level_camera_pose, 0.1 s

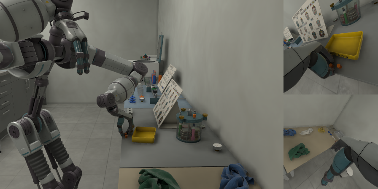R -231 118 902, 0 100 1, 51 1 -86, 119, tips 21 -14 152, 30 130 154, 6 130 155. L -95 596 1434, 2 100 0, -77 1 -64, 24, tips 22 -36 153, 33 -80 154, 9 -81 155. Base. Camera 1417, 0 24 97, 100 -1 0
R442530476500600501551501414119t500500500i500500500m500500500 L476649608502600500423501436024t500500500i500500500m500500500 B500500500

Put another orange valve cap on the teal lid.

L476649608502600500424502436024m500502500
